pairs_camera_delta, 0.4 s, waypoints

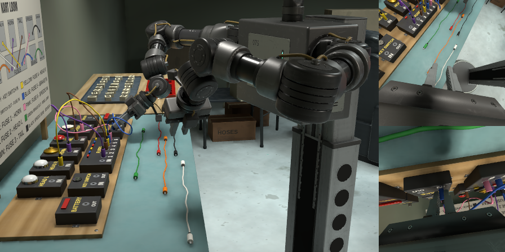R -267 -6 1608, -77 64 6, 17 30 -94, 12. L -28 11 1155, -22 55 80, 93 -11 34, 23. Base. Camera 536, -1 -95 -30

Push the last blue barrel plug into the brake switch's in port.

R: position x=+0 y=+11 z=+3 rotation rx=-0.5 ry=-0.5 rz=-0.9 grip=-12 | L: position x=-2 y=+1 z=+0 rotation rx=+0.1 ry=+0.0 rz=-0.1 | base forward=+0 left=+0 turn_left=+0.1
